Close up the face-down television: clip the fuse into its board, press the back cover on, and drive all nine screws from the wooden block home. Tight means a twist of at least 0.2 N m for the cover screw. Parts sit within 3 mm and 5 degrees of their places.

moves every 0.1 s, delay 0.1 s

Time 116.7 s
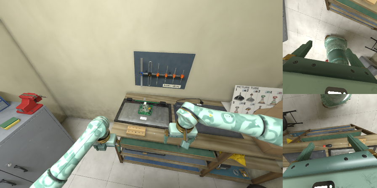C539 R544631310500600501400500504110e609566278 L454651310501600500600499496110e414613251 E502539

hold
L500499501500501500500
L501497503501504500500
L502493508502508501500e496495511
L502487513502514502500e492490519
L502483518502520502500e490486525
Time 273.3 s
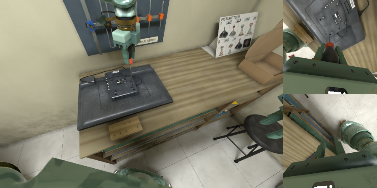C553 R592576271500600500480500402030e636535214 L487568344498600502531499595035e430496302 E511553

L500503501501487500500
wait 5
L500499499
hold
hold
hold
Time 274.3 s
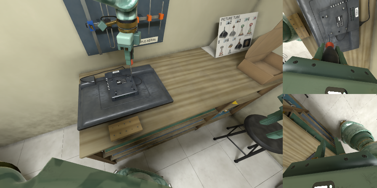C553 R592576271500600500480500402030e636535214 L487569345498600503520498598035e431495302 E511553

L503504499
L506509498
L505513499
L501514499
L500511499
L500507500
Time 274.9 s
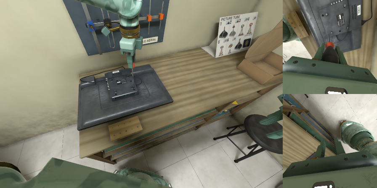C553 R591576271500600500480500402030e636535214 L489575344498600503520498598035e433498304 E511553

L500504500
L500503499
L499502499
hold
hold
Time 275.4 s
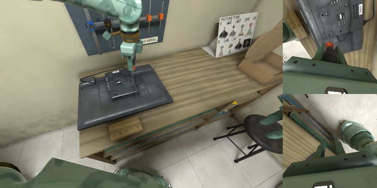C553 R592576271500600500480500402030e636535214 L489577344498600503520498598035e433499304 E511553

hold
L500502500
L500505500500504500500
L500505500500525500500
L500505499500547500500
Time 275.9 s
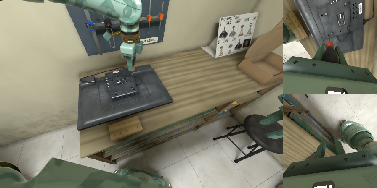C553 R591576271500600500480500402030e635536215 L489578345498600503533498594035e432501305 E511553

L500505500499559500500e480529510
L500505500499562500500
L500505500499563499500
L500505500499563499500
L500505499500562499500
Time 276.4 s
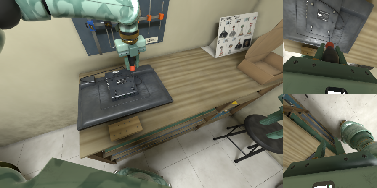C553 R591576271500600500480500402030e636535214 L489577345501600503599498515035e425513309 E511553

L500505499500562499500
L500505499499563500500
L500505499499563500500
L500505499499562500500
L499505499499563499500
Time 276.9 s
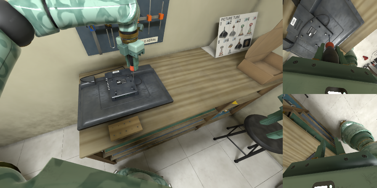C553 R591576271500600500480500402030e635535214 L489577344503600500558498419035e423523311 E511553

L499505499499563499500
L499505499500563499500
L500505499500563500500
L500505499500563500500
L499505499499563500500
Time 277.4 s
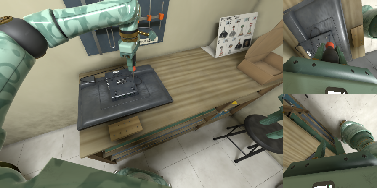C553 R591576271500600500480500402030e635535214 L489577344501600497453498412035e425532312 E511553

L499505500499563499500
L499505500499563499500e504515501
L499505499500563500500
L499505499500562500500
L499505500499562500500
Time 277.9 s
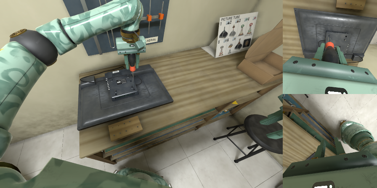C553 R591575271500600500480500402030e635535214 L489577344498600498400498503035e427538313 E511553

L499505501499563500500
L499505500500564500500e503517499
L499505500500563499500e500511499
L499505501500558500500e499509499
L499505501499538500500e500508499
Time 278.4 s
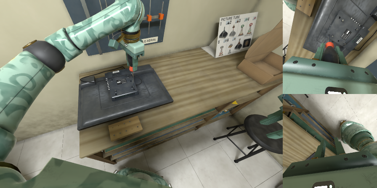C553 R592575271500600500480500402030e636535215 L489577345497600501456498590035e428544313 E511553

hold
L499505500500504500500
hold
hold
L500500500
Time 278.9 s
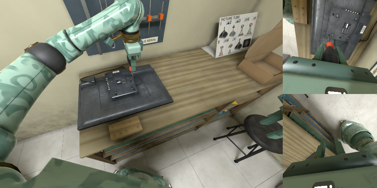C553 R591576271500600500480500402030e635535215 L489577345497600501469498595035e428545313 E511553

L500496499500496501500
L500495499500476500500
L500496499501453500500
L500498499501441500500
L500499499500439500500
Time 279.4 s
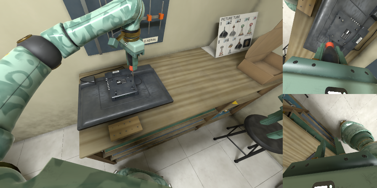C553 R591575271500600500480500402030e636535214 L489576344497600500423498564035e427538313 E511553

L500499499500439500500
L500499499500439500500
L500499499500439500500
L500499499500439500500
L500499499500440500500
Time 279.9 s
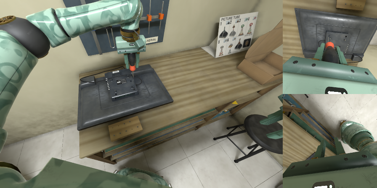C553 R591575271500600500480500402030e636535214 L489577344499600497408498460035e425528312 E511553

L501499499500439500500
L501499499500439500500
L500499499500439500500
L500499500500439500500
L500499500500438500500
